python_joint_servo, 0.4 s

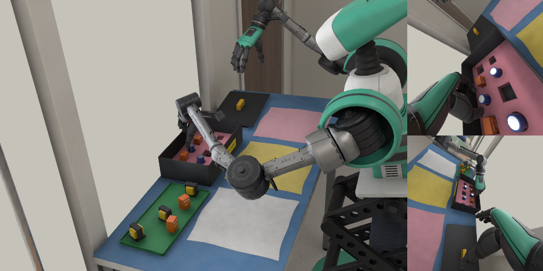R joints 71 54 -20 93 95 -103 -34, 518 -296 222, 0 0 -100, 41 91 0, 96, tips 15 -12 123, 21 106 124, 4 106 125, -13 107 122, -28 104 102. L joints 75 25 -51 82 70 -71 -40, 634 38 66, 26 5 -96, -22 97 0, 24, tips 15 -20 124, 15 -74 126, 7 -44 74, -10 -40 66, -21 -38 59. Torso joints 168. Base. Camera -8 1250 849, 38 -78 -49, -92 -39 -8
right.servo_j([1.241, 0.947, -0.348, 1.620, 1.661, -1.799, -0.596])
right.gripper.move(0.096)
right.move_thumb(0.015, -0.012, 0.123)
right.move_index(0.021, 0.106, 0.124)
right.move_middle(0.004, 0.106, 0.125)
right.move_ring(-0.013, 0.107, 0.122)
right.move_little(-0.028, 0.104, 0.102)
left.servo_j([1.307, 0.442, -0.897, 1.424, 1.224, -1.232, -0.698])
left.gripper.move(0.024)
left.move_thumb(0.015, -0.020, 0.124)
left.move_index(0.015, -0.074, 0.126)
left.move_middle(0.007, -0.044, 0.074)
left.move_ring(-0.010, -0.040, 0.066)
left.move_little(-0.021, -0.038, 0.059)
torso.move(0.168)
base.move(0.000, 0.000, 0.000)

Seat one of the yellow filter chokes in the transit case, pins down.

right.servo_j([1.242, 0.946, -0.349, 1.621, 1.660, -1.799, -0.594])
left.servo_j([1.349, 0.506, -0.821, 1.472, 1.333, -1.355, -0.714])
left.gripper.move(0.025)
left.move_thumb(0.015, -0.019, 0.125)
left.move_index(0.016, -0.075, 0.126)
left.move_middle(0.007, -0.044, 0.073)
left.move_little(-0.021, -0.039, 0.059)
